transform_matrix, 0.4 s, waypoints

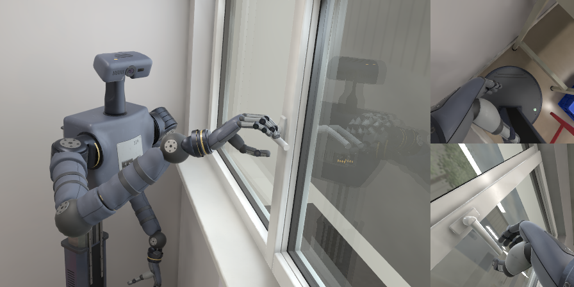R 715 -204 1587, 90 30 -31, 25 24 94, 34, tips 15 22 124, 21 71 125, 4 72 125, -12 72 122, -28 74 109. L 87 98 690, -42 -62 -66, -68 -26 68, 96, tips 15 12 123, 21 -106 124, 4 -106 125, -13 -107 122, -28 -105 102. Camera 1135 -1166 1964, -47 81 -35, 85 53 6
right matrix: -0.357 0.246 0.901 0.715 0.923 0.243 0.300 -0.204 -0.145 0.939 -0.313 1.587; gripper: 0.034; thumb: 0.015 0.022 0.124; index: 0.021 0.071 0.125; middle: 0.004 0.072 0.125; ring: -0.012 0.072 0.122; little: -0.028 0.074 0.109
left matrix: 0.595 -0.684 -0.421 0.087 -0.740 -0.261 -0.621 0.098 0.315 0.681 -0.661 0.690; gripper: 0.096; thumb: 0.015 0.012 0.123; index: 0.021 -0.106 0.124; middle: 0.004 -0.106 0.125; ring: -0.013 -0.107 0.122; little: -0.028 -0.105 0.102

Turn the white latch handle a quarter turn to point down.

right matrix: -0.357 0.243 0.902 0.732 0.923 0.242 0.300 -0.192 -0.146 0.939 -0.311 1.587; gripper: 0.023; thumb: 0.015 0.028 0.124; index: 0.021 0.067 0.125; middle: 0.004 0.065 0.125; ring: -0.012 0.065 0.122; little: -0.028 0.067 0.109
left matrix: 0.595 -0.684 -0.421 0.087 -0.739 -0.261 -0.621 0.098 0.315 0.681 -0.661 0.690
